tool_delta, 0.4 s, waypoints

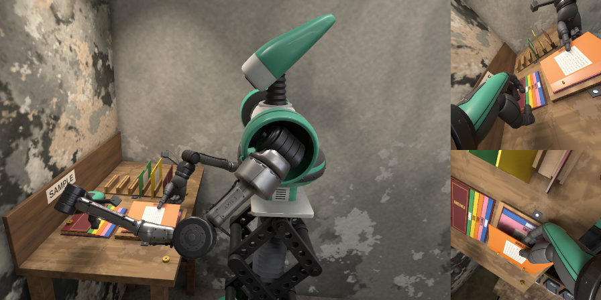R -205 583 926, -35 33 -88, -12 91 39, 0, tips 16 41 125, 24 55 125, 8 52 125, -10 43 56, -22 42 50. L -366 551 788, -3 96 26, 11 26 -96, 17, tips 17 -25 106, 17 -70 108, 6 -43 75, -10 -40 66, -21 -39 60. Base. Camera 1500, 2 35 94, 100 -6 0

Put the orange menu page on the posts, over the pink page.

R503506486494499498503t500497499i498503499m500503499r500499500l501500500 L500500500500500500501t500500500i500499500m500500500r500500500l500500500 B500500500
